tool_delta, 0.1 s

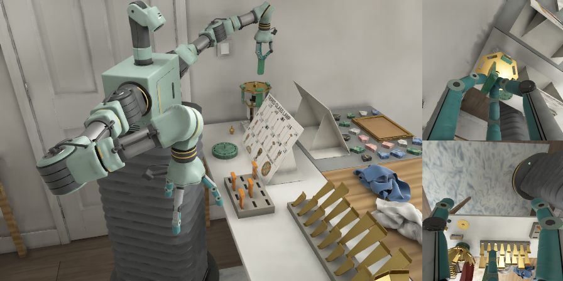R -74 596 728, 0 100 0, 28 0 96, 142, tips 0 -82 147, 71 41 147, -71 41 147. L 254 557 1896, -2 100 9, 95 5 -31, 10, tips 0 11 144, 18 -9 147, -7 0 144. Base. Camera 969, -1 49 87, 100 3 0

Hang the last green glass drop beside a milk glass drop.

R500500500500500500500i500500500 L512462537500501500490t500494498i486509493m510500495 B500500500
